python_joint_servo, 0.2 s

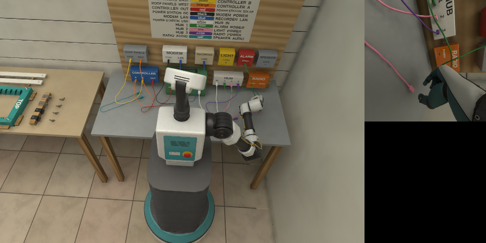R joints 2 38 97 9 -52 -11, 482 -516 873, 15 -57 -81, 98 21 3, 13, tips 15 27 124, 15 67 125, 7 43 74, -10 40 66, -21 39 60. Torso joints 373. Base. Camera -655 -34 2168, 60 2 -80, 6 -100 1
arm.servo_j([0.027, 0.658, 1.688, 0.153, -0.905, -0.194])
arm.gripper.move(0.013)
arm.move_thumb(0.015, 0.027, 0.124)
arm.move_index(0.015, 0.067, 0.125)
arm.move_middle(0.007, 0.043, 0.074)
arm.move_ring(-0.010, 0.040, 0.066)
arm.move_little(-0.021, 0.039, 0.060)
torso.move(0.373)
base.move(0.000, 0.000, 0.000)

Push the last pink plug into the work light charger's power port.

arm.servo_j([0.018, 0.591, 1.650, -0.004, -0.852, -0.200])
arm.move_thumb(0.015, 0.026, 0.124)
arm.move_middle(0.007, 0.044, 0.073)
